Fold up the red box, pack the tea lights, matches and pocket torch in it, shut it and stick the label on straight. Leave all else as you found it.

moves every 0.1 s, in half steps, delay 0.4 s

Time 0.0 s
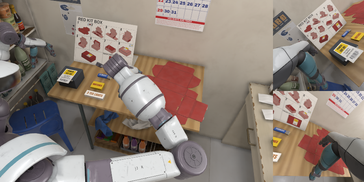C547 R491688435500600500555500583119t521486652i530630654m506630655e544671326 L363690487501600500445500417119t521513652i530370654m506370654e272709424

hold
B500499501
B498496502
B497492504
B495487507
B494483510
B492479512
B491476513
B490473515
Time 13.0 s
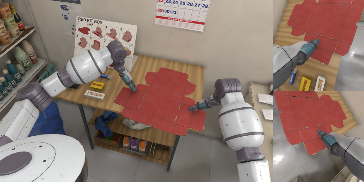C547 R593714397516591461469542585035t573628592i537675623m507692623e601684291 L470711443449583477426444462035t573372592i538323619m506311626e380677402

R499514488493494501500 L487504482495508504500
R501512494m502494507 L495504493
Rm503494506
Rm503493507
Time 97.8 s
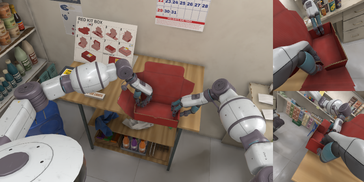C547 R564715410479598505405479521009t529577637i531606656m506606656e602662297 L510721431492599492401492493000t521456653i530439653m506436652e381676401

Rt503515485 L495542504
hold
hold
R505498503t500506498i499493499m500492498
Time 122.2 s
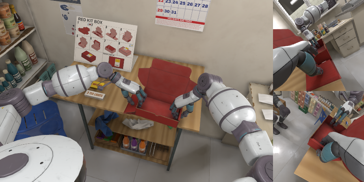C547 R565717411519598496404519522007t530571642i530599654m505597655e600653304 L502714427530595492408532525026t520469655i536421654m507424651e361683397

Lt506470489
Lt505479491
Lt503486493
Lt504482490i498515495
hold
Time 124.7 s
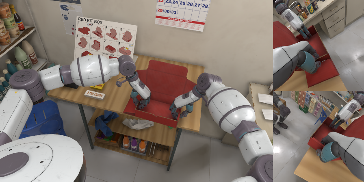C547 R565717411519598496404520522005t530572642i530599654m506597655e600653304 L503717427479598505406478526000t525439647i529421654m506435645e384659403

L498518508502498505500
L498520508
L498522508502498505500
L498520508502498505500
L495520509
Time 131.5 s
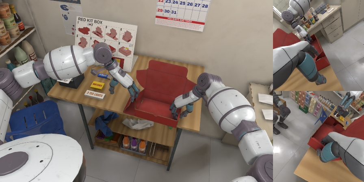C547 R565717411519598496404520522005t530572642i530599654m506597655e600653304 L483700426488599505406487531095t521499653i530384655m506384654e361656400

L474520536505500516500
L473508547505500521500
L477500556507500522500e528470506
L489498555506500519500e533472506
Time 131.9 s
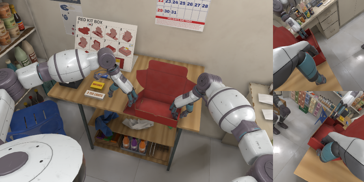C547 R565717411519598496404520522005t530572642i530599654m506597655e600653304 L478709428478597508408477531095t521499653i530384655m506384654e362657400

L516498538504500514500e544482507
L547502514502500508500e559486509
L572502493
L579502483
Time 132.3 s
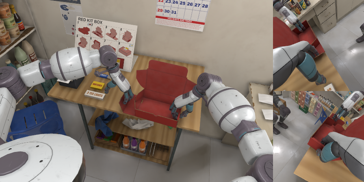C547 R565717411519598496404520522005t530572642i530599654m506597655e600653304 L473709437466593512411464530095t521499653i530384655m506384654e367652401

L572506479
L563506484
L559506483e546494502
L553504485
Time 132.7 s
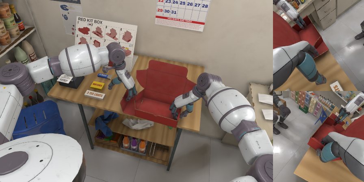C547 R565717411519598496404520522005t530572642i530599654m506597655e600653304 L483708438462592513413460529095t521499653i530384655m506384654e380651403

L535502494
L515504501
hold
L503506504m499500500
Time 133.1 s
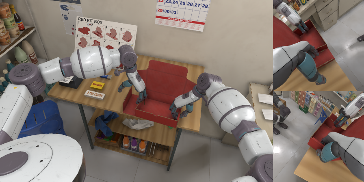C547 R565717411519598496404520522005t530572642i530599654m506597655e600653304 L496708434462591513413460529095t521499653i530384655m506384654e390650403

Li499500499
L503506504499500502500
Lm500499500
L500506504499500497500t500496500i500503500m500503500
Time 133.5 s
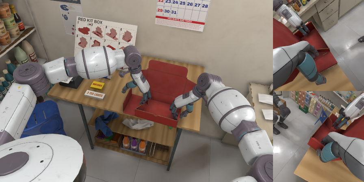C547 R565717411519598496404520522005t530572642i530599654m506597655e600653304 L498708433462592513413460529095t521499653i530384655m506384654e391650403

L494510508498500492500t500494500i501507501m500505500
L488514510496500486500i501507501
L485514510494500486500t500495500i500506500m500505500
L485514510492500485500t500495500i500504500m500505500
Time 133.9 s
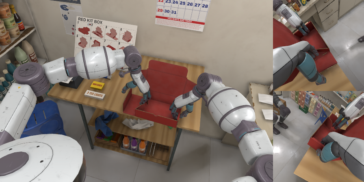C547 R565717411519598496404520522005t530572642i530599654m506597655e600653304 L498708433462592513413460529094t521499653i529385654m505385654e390650403

L488514510493500483500t500495500i500504500m500505500
L485516510495500484500t500495500i500505500m500505500
L485516510494500486500t500495500i500505500m500505500
L485514510494500486500t500495500i500505500m500505500
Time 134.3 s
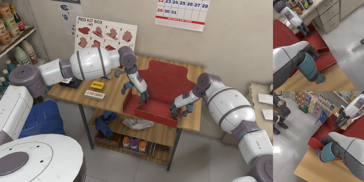C547 R565717411519598496404520522005t530572642i530599654m506597655e600653304 L495710434471595510410469530080t521492653i530393655m506391655e383655403

L486516509494500486500t500496500i500505500m500505500e463522494
L486514509495500484500t500496500i500505500m500505500e463520494
L487516511495500484500t500496500i500505500m500505500
L491514509495500488500t500496500i500505500m500505500
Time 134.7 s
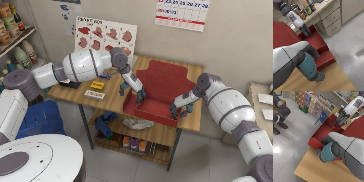C547 R565717411519598496404520522005t530572642i530599654m506597655e600653304 L492712435482598506407481531068t521486653i530399655m506398655e374661402

L496508507t500496500i500505500m500505500
L503504504498500499500t500496500i500505500m500505500
Lt500496500i500505500m500505500
Lt500496500i500505500m500505500
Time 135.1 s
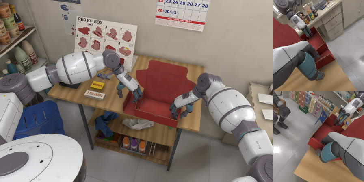C547 R565717411519598496404520522005t530572642i530599654m506597655e600653304 L489715436494600503405493532056t521481653i530406655m506404655e367666401

L503506504t500496500i500505500m500505500
Lt500496500i500506500m500505500
Lt500496500i500506500m500505500
L503504504t500496500i500506500m500505500
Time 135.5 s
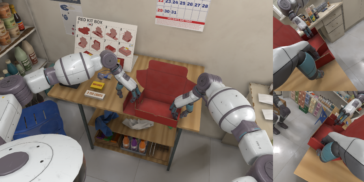C547 R565717411519598496404520522005t530572642i530599654m506597655e600653304 L489715436495600502405495532044t521476653i529413655m506411655e367666401

Lt500496500i500506500m500505500
Lt500495500i500506500m500505500
Lt500495500i500506500m500505500
Lt500495500i500506500m500505500
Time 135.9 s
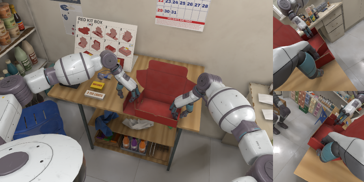C547 R565717411519598496404520522005t530572642i530599654m506597655e600653304 L489715436495600502405495532032t521472653i529420655m506418655e367666401

Lt500495500i500506500m500505500
Lt500495500i500506500m500505500
Lt500495500i500501500m500505500
Lt500495500i500500499m500505500
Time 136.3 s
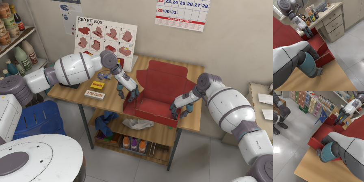C547 R565717411519598496404520522005t530572642i530599654m506597655e600653304 L489715436495600502405495532021t522467653i529427655m506424655e367666401

Lt500495500m500505500
Lt500495500m500505500
Lt499495500m500500499
Lt499495500
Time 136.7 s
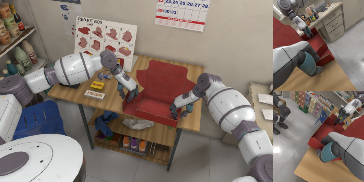C547 R565717411519598496404520522005t530572642i530599654m506597655e600653304 L489715436495600502405495532010t522461653i529431655m506430655e367666401

Lt500498499m500502499
Lt501493497i500505498m500506498
Lt502488495i500509497m500509497
Lt502485495i500510497
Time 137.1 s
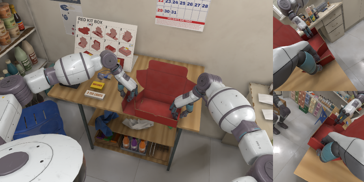C547 R565717411519598496404520522005t530572642i530599654m506597655e600653304 L489715436495600502405495532003t521454653i529431654m506432654e367666401

Li500508497m501508497
L505500503500500504500
L511492501503500515500
L519484499507500524500t502485495
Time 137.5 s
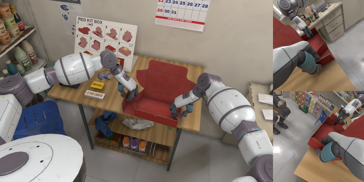C547 R565717411519598496404520522005t530572642i530599654m506597655e600653304 L489715436495600502405495532000t522453652i530434653m505434654e367666401

L524480497510498528500
L525482495508498527500
L525484495508500527500e564448507
L527486496507500529500
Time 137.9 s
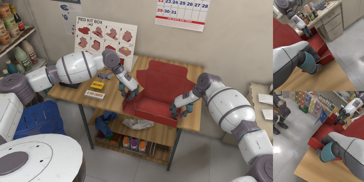C547 R565717411519598496404520522005t530572642i530599654m506597655e600653304 L491712436484599506407483532000t522453652i530434653m506434655e372662402

L530484495510500528500
L532486492510500528500
L531488494510500528500
L533490493508498527500
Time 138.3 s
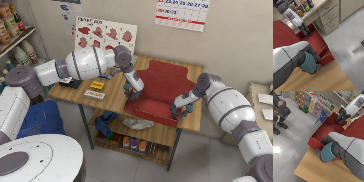C547 R565717411519598496404520522006t530572642i530599654m506597655e600653304 L494708435465593512412463530000t522453652i530434653m506434655e385652403

R504534500 L539492491507500526500
L540494489507500522500
L537492490504500514500t502483494i500503499m500505497
L532492492e536482492
